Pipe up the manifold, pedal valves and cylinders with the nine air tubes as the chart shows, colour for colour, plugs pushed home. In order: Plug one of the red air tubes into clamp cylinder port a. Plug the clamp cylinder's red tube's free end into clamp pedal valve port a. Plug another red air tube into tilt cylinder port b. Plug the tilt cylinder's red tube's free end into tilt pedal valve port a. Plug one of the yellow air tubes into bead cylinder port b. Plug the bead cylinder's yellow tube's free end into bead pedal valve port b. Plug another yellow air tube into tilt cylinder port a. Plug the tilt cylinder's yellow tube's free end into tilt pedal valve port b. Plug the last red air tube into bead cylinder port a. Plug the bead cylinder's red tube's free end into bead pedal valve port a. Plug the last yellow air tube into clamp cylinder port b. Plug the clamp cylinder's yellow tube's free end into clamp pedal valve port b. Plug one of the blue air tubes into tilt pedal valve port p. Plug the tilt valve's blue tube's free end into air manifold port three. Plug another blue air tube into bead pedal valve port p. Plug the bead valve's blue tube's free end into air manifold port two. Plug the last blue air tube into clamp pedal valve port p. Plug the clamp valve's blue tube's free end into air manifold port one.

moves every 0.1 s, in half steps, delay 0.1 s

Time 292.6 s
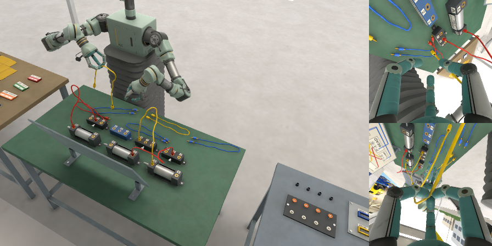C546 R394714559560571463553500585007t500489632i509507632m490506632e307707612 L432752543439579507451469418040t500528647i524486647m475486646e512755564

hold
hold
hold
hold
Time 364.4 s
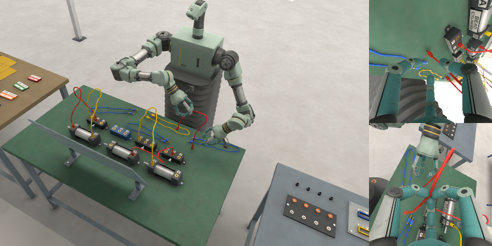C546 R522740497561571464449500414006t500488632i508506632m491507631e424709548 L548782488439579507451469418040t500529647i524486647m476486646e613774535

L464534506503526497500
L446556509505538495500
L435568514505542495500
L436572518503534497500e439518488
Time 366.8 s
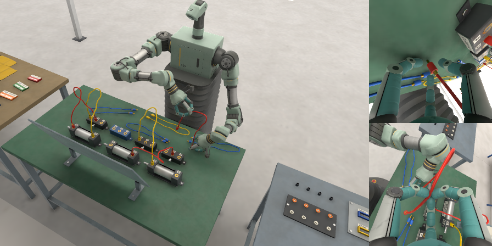C546 R522740497561571464449500414006t500488632i508506632m491507631e424709548 L532802492445580525431474433036t500526647i522487647m477487647e596781535

Lt500494500i494503500m505503500
Lt500494500i495503500m505503500
Lt500495500i495503500m505503500
Lt500494500i495503500m505503500
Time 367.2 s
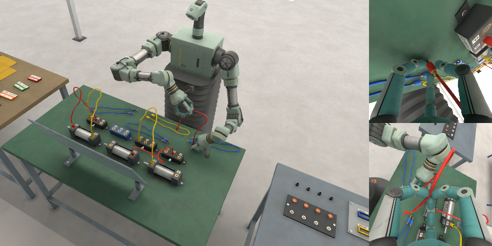C546 R522740497561571464449500414006t500488632i508506632m491507631e424709548 L532802492445580525431474433022t500518647i516491647m482490647e596781535

Lt500495500i495503500m505503500
Lt500495500i495503500m505503500
L499498502t500495497i493504496m508504496
Lt500484491i480511486m521512486
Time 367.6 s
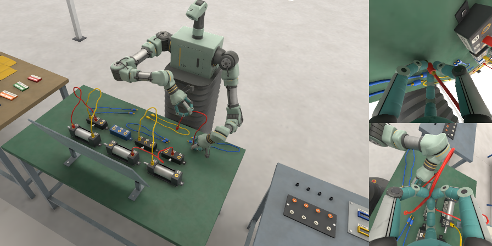C546 R522740497561571464449500414006t500488632i508506632m491507631e424709548 L532802492445580525431474433015t500515648i513493648m485492648e596781535

Lt500475484i470517475m531518475
Lt500473482i469517473m533520471
Li470517474m532520472
hold
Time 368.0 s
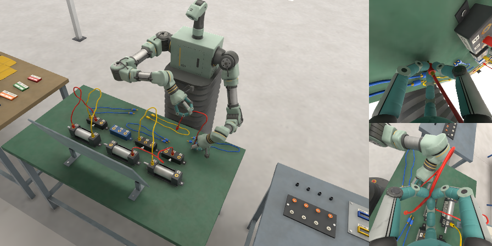C546 R522740497561571464449500414006t500488632i508506632m491507631e424709548 L532802492445580525431474433010t500512646i510495645m488492646e596781535

hold
R480498503493508491500 L504472501496496493500m531521473
R457500503485516483500 L508444498493490483500
R431502505476526473500 L509406487487484475500e545442423
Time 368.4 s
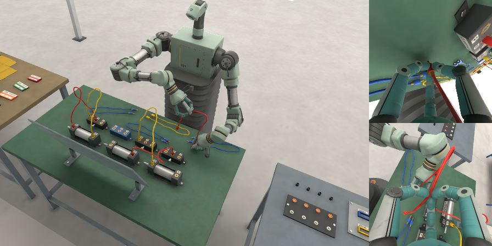C546 R522740497561570463448500414006t500488632i508506632m491507631e423709549 L532802492446580525431474432009t500512645i510495645m488491646e596780535

R415502507470532467500 L506384476485480467500e545416392
R408502507469534463500 L494380450483480467500i469515475m530522473
R410502506469532463500 L480390420485480469500
R422502505473528468500 L464418392488484478500
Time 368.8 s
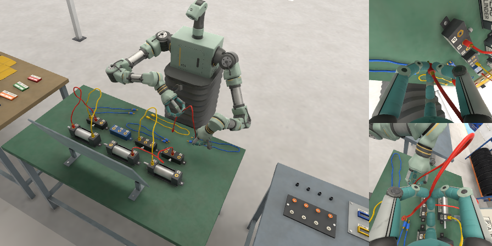C546 R508740497564551442434498425006t500488632i508506632m491507631e412722562 L533784486459590512434480427009t500512645i510495645m488492646e603769520

R439502504479520475500 L450446371e425420402
R462500504486514485500 L440472359496494495500e397444427
L437486354e374456442
L435492354e354458451
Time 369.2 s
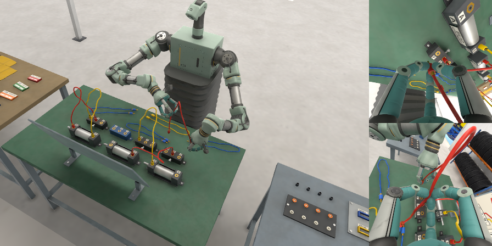C546 R499740497563535431426500433006t500488632i508506632m491507631e407735577 L525776466466594507437482424009t500512645i510495645m488492646e595755503

L433496357
L435498369m530523473
L440502390498502499500
L449514429
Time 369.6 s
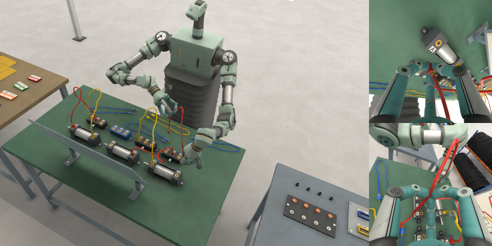C546 R498740497562535430425500434006t500488632i508506632m491507631e407737578 L515776442465594507438483424009t500512646i510495645m488492646e573747495

L461526465
L476524490
L488516501
hold
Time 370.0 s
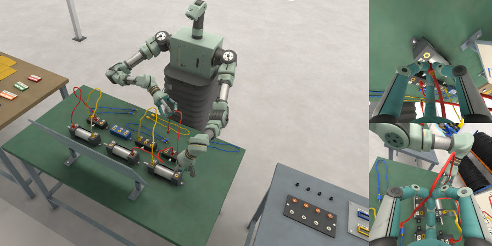C546 R498740497562535430425500434006t500488632i508506632m491507631e407737578 L509779435466594507437483424009t500512646i510495645m487492646e561740493

Li469514475m530523472
L501498504
hold
hold
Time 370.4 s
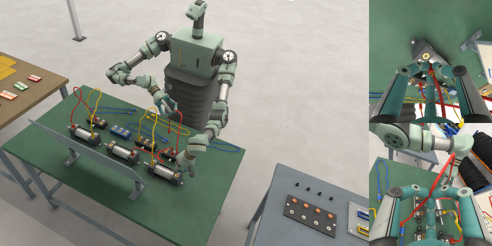C546 R498740497562535430425500434006t500488632i508506632m491507631e407737578 L509780435466594506437482424009t500512646i509495645m487492646e560740493

hold
hold
R505496503 L505496505
Rt500504498
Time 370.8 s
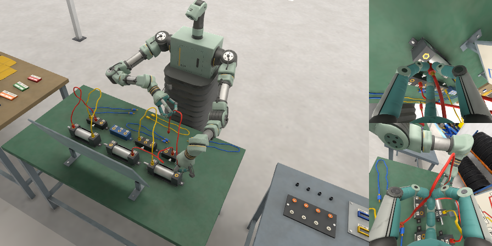C546 R498740497562535430425500434006t500488632i508506632m491507631e407737578 L509780435466594506437482424009t500512646i509495645m487492646e560740493

Li470514476m530524472
hold
hold
hold
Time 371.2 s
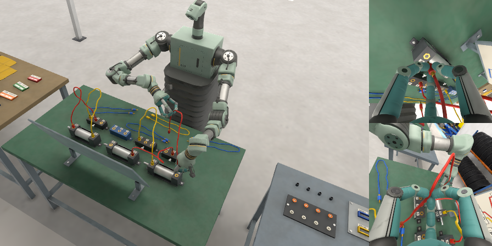C546 R499740497562535430425500434006t500488632i508506632m491507631e407737578 L509780435466594506437482424009t500512646i509494645m486493646e561741493

hold
Li474516478m533521472
Lt499476484i478518480m536518471
Lt499477485i484519483m540514471
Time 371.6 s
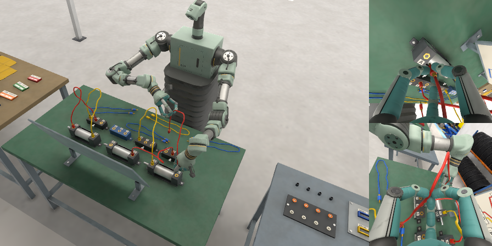C546 R499740497562535430425500434006t500489632i508506632m491507631e407737578 L509780435466594506437482424010t500511645i501491643m480499647e561741493

Lt499478486i487520485m542510471
Lt498481488i490522486m545507469
Lt500488493i488518486m539501479
Lt500495498i492518490m518489497
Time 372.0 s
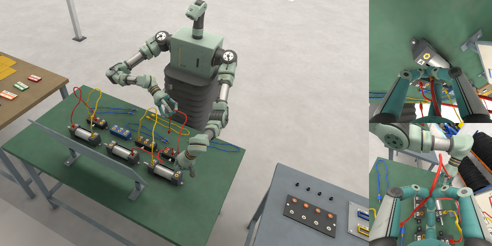C546 R499740497562535430425500434006t500489632i508506632m491507631e407737578 L509780435466594506437482424005t500499639i495489640m493517635e561741493

Lt500493496i490519488m520492494
Lt500489493i487522484m525495488
Lt500485490i482524480m531499480
L501502504t500485491i482525480m532499480
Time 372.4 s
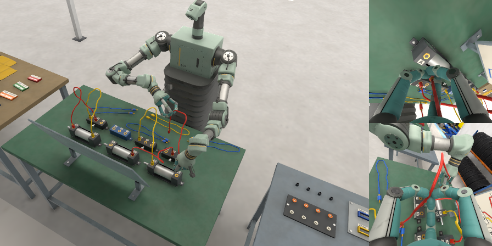C546 R499740497562535430425500434006t500489632i508506632m491507631e407737578 L509780435466594506437482424006t500497640i493489639m492514640e561741493

L501512502502500501500t500485490
L501514504t500484488i482526478m531499480
Li482526477m531499480
L503502503
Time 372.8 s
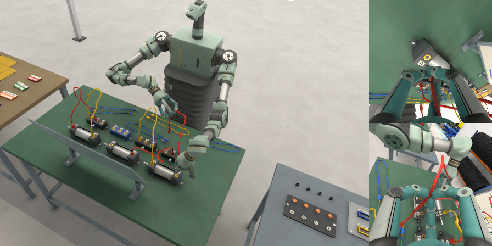C546 R499740497562535430425500434006t500489632i508506632m491507631e407737578 L509781435466594507437482424006t500497641i492489641m494515639e560741493

L503498503m530499481
hold
hold
Li482526477m530499480
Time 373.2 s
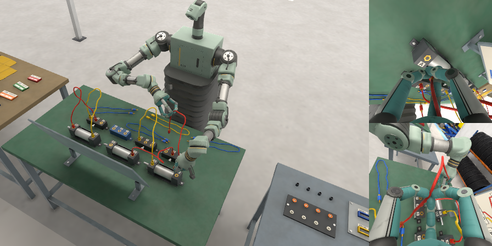C546 R499740497562535430425500434006t500489632i508506632m491507631e407737578 L509782435466594507437483424007t500496641i491490641m494516639e560741493

L507490504t500484488m531499480
L523474500t500483488
L543456505501500502500t500483487i482526476m531499479
L559448525502498506500t500483487i489522483m532501478
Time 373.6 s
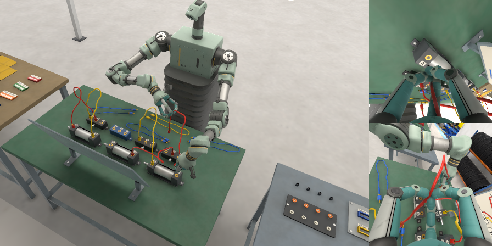C546 R499740497562535430425500434006t500489632i508506632m491507631e407737578 L511780435466594507437482424011t500494640i483495635m496515640e561741493

R507492502501498502500 L568450552501496510500i491521485
R519478501506494507500 L569460578501496512500t500484489i490522485m532501478
R533460499510490514500 L564470596501496512500t500485489i490522484m534502475
R543446498516486519500 L559478608504498513500t500485489i490522484
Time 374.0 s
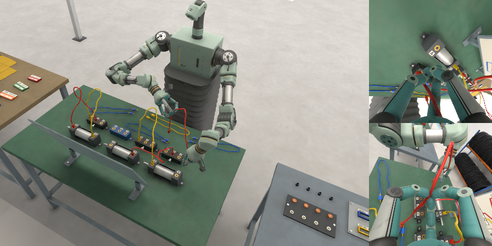C546 R500739497563536431426500433006t500489632i508506632m491507631e407736576 L519774440462592506439480423013t500491640i482494636m495515641e573746495

R549438499518484522500 L554484614506498513500t500485488i490523483m534502474
R552436500519482524500 L553488616506498515500e607542549
R554434500519482524500 L549492617507496517500i490523482e597544556
R552434500519480524500 L545500618505496519500e587550567
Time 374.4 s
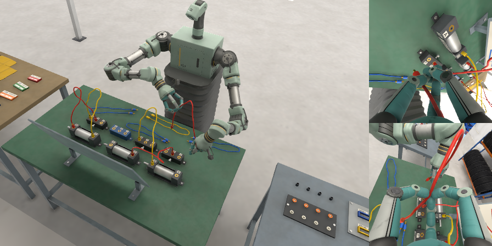C546 R507731496563548439432498427006t500489632i508506632m491507631e410720564 L528771456455589506442476422015t500490640i480494636m496515642e592754501

R554434500519480524500 L539506618505496519500e577554576
R552434500520480521500 L534514617505496519500e567558585
R552436500518480520500 L530516610505496519500e554556589
R546442500517482518500 L526516593505496517500m533502475
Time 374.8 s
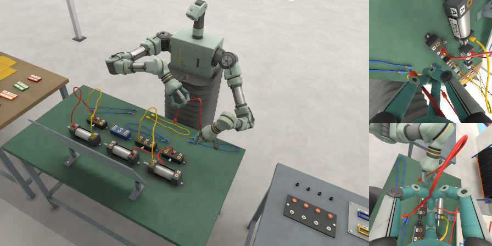C546 R515721496562562452440498420006t500489632i508506632m491507631e417702553 L534772475446584506447472420016t500489640i479495636m497515641e605762513

R535452501513486515500 L518512572504496513500
R521470502 L510506545i492522483
R509484504 L504502524
R501492504502498499500 Lt500488490
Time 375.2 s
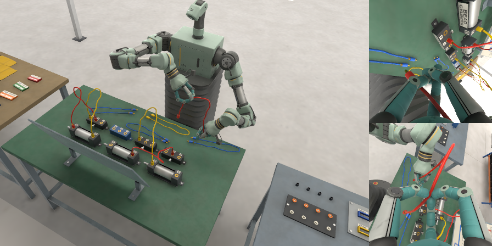C546 R522714496560571462447499415006t500489632i508506632m491507631e425690547 L538774487439579506452469418018t500488639i478495635m497516641e611769525

R499496502 Lt500488490
hold
hold
hold
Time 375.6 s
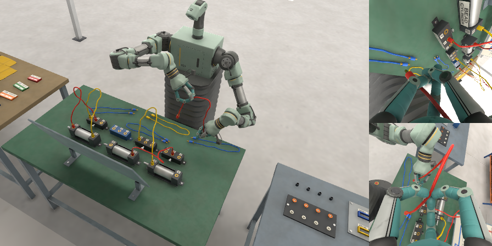C546 R522714496560571463448500415006t500489632i508506632m491507631e425690547 L537775488439579507452469418018t500488639i478495635m497516641e612770526

hold
R497498505 L497498503
hold
Lt500487489
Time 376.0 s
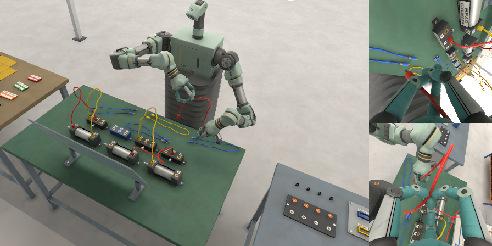C546 R522714496560571463448500415006t500489632i508506632m491507631e426690547 L538775488439579507452469418018t500488639i478495635m498516641e612769526

hold
hold
hold
hold
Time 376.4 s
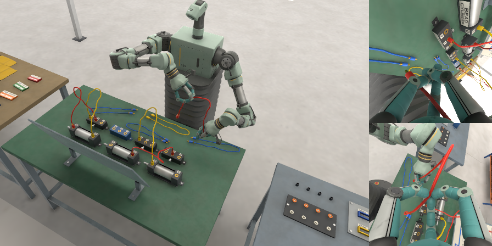C546 R522714496560571463448500415006t500489632i508506632m491507631e425690547 L537775488439579507452469418018t500488640i478495634m498516640e612770526

Li493521485
Lt500489490i493519486m529502478
Lt500503498i505512497m517495489
Lt500525507i527499509m494485502
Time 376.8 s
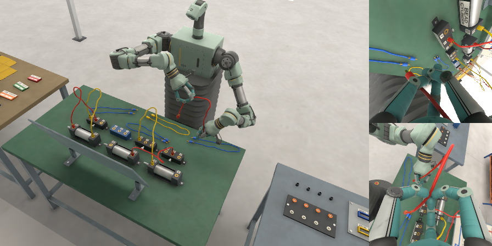C546 R522714496560571463448500415006t500489632i508506632m491507631e425690547 L537775488439579507452469418019t500488639i477496634m498516640e612770526

Lt500538509i543489512m479476505
Lt500538509i538490512m480475506
Lt500524504i530489509m486480504
Lt500509501i516496503m493487502
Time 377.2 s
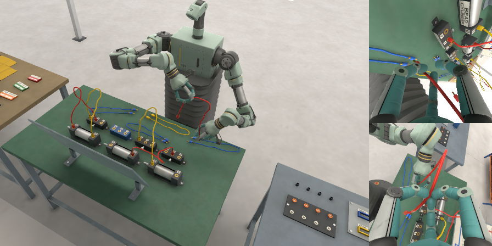C546 R522714496560571463448500415006t500489632i508506632m491507631e425690547 L537775488439579507452469418024t500523647i512488645m480496645e612770526

Lt500505500
Lt500502499m500495500
Lt500500499
Li501500500
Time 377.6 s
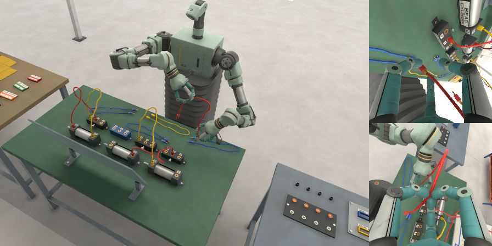C546 R522714496560571463448500415006t500489632i508506632m491507631e425690547 L537775488439579507452469418040t500529647i524486647m476486647e612770526

hold
hold
hold
hold
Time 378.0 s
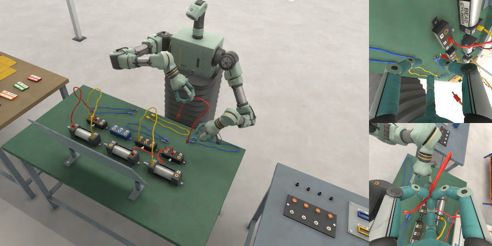C546 R522714496560571463448500415006t500489632i508506632m491507631e425690547 L537775488439579507452469418040t500528647i524486647m476486646e612770526

hold
L502494501
L511482501
L521468500
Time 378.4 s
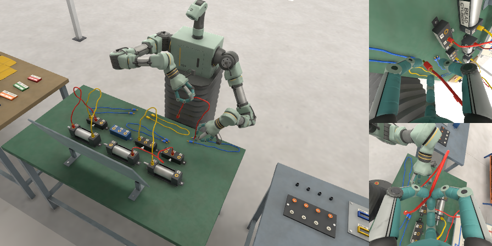C546 R522714496560571463448500415006t500489632i508506632m491507631e425690547 L537775488439579507452469418040t500528647i524486647m476486646e612770526

L529458498
L533454499
L534454497
L536454496e533466483
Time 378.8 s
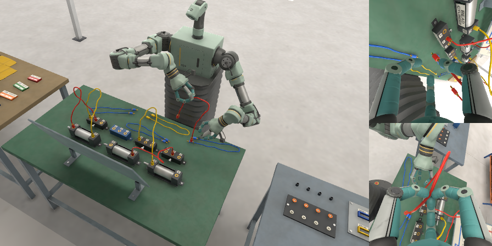C546 R522714496560571463448500415006t500489632i508506632m491507631e425690547 L541770487439579506452469418040t500528647i524486647m476486646e617765523

L540450493
L545446490
L555440483
L561438479
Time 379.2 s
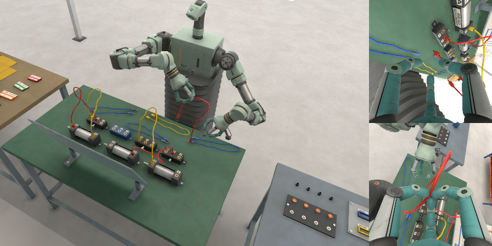C546 R522714496560571463448500415006t500489632i508506632m491507631e425690547 L548761486439579506452469418040t500528647i524486647m476486646e623759521

L556444478
L543456484
L526470491
hold
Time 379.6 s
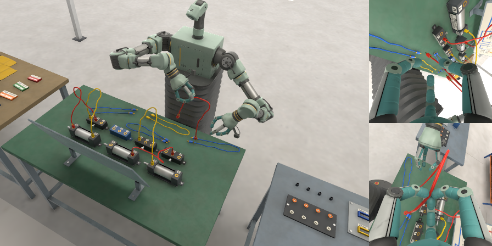C546 R522714496560571463448500415006t500489632i508506632m491507631e425690547 L557753482439579506452469418040t500528647i524486647m476486646e631750519

hold
hold
hold
hold
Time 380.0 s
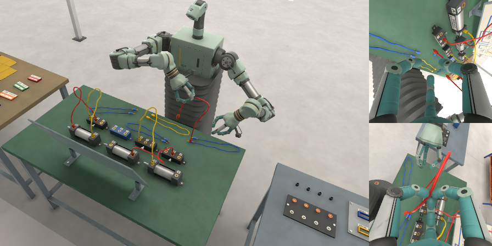C546 R522714496560571463448500415006t500489632i508506632m491507631e425690547 L558752482439579507452469418040t500528647i524486647m476486646e632748519

hold
hold
hold
hold
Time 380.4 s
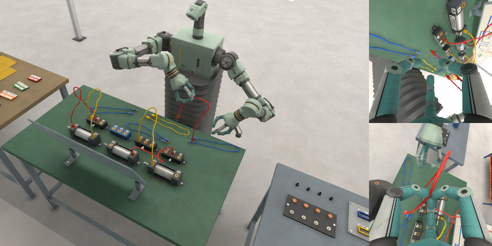C546 R522714496560571463448500415006t500489632i508506632m491507631e425690547 L558752482439579507452469418040t500528647i524486647m476486646e632748519

hold
hold
hold
hold
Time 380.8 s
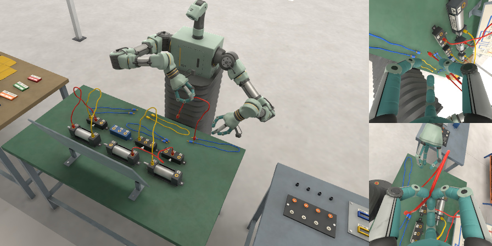C546 R522714496560571463448500415006t500489632i508506632m491507631e425690547 L558752482439579507452469418040t500528647i524486647m476486646e632748519

hold
hold
hold
hold
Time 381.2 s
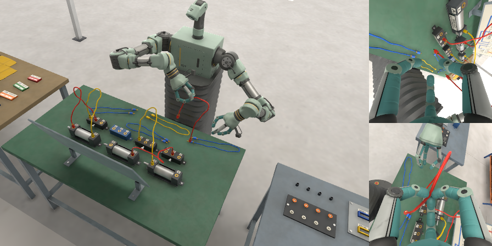C546 R522714496560571463448500415006t500489632i508506632m491507631e425690547 L558752482439579507452469418040t500528647i524486647m476486646e632748519

hold
hold
hold
hold
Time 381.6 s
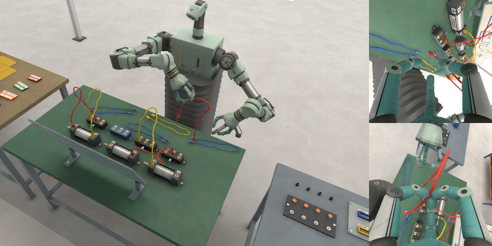C546 R522714496560571463448500415006t500489632i508506632m491507631e425690547 L558752482439579507452469418040t500528647i524486647m476486646e632748519

hold
hold
hold
hold
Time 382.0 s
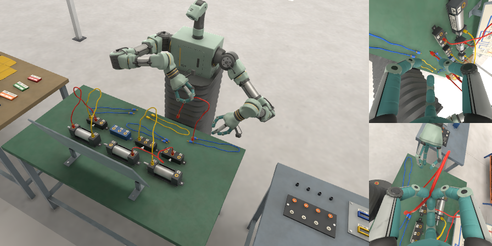C546 R522714496560571463448500415006t500489632i508506632m491507631e425690547 L558752482439579507452469418040t500528647i524486647m476486646e632748519

hold
hold
hold
hold
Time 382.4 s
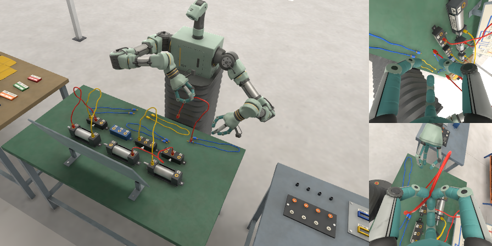C546 R522714496560571463448500415006t500489632i508506632m491507631e425690547 L558752482439579507452469418040t500528647i524486647m476486646e632748519

hold
hold
hold
hold
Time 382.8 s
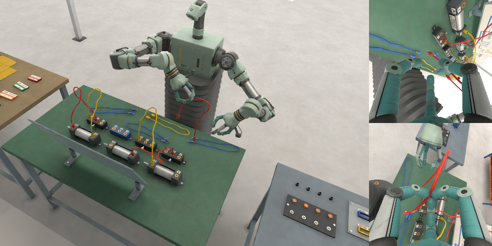C546 R522714496560571463448500415006t500489632i508506632m491507631e425690547 L558752482439579507452469418040t500528647i524486647m476486646e632748519

hold
hold
hold
hold
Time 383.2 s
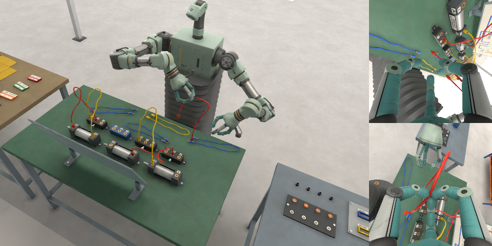C546 R522714496560571463448500415006t500489632i508506632m491507631e425690547 L558752482439579507452469418040t500528647i524486647m476486646e632748519

hold
hold
hold
hold
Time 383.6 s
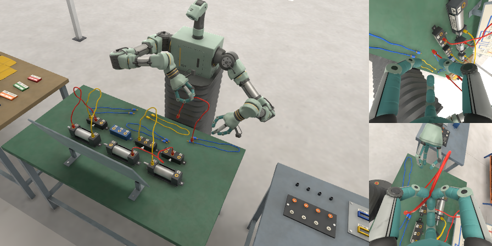C546 R522714496560571463448500415006t500489632i508506632m491507631e425690547 L558752482439579507452469418040t500528647i524486647m476486646e632748519

hold
hold
hold
hold
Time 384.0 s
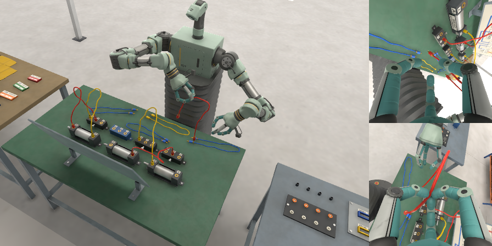C546 R522714496560571463448500415006t500489632i508506632m491507631e425690547 L558752482439579507452469418040t500528647i524486647m476486646e632748519

hold
hold
hold
hold
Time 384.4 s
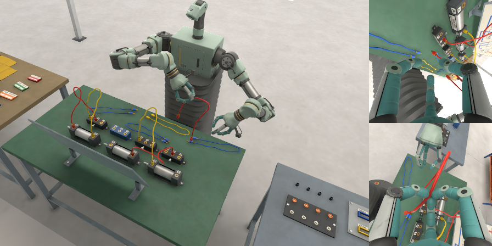C546 R522714496560571463448500415006t500489632i508506632m491507631e425690547 L558752482439579507452469418040t500528647i524486647m476486646e632748519

hold
hold
hold
hold
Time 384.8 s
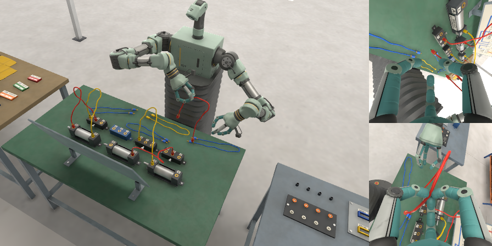C546 R522714496560571463448500415006t500489632i508506632m491507631e425690547 L558752482439579507452469418040t500528647i524486647m476486646e632748519

hold
hold
hold
hold
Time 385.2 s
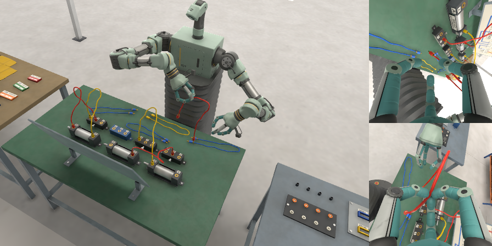C546 R522714496560571463448500415006t500489632i508506632m491507631e425690547 L558752482439579507452469418040t500528647i524486647m476486646e632748519

hold
hold
hold
hold
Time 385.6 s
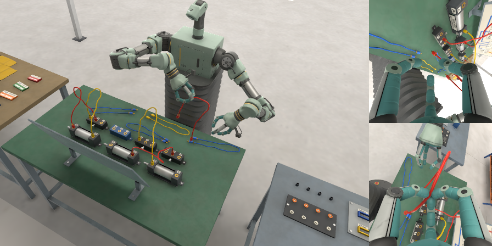C546 R522714496560571463448500415006t500489632i508506632m491507631e425690547 L558752482439579507452469418040t500528647i524486647m476486646e632748519

hold
hold
hold
hold
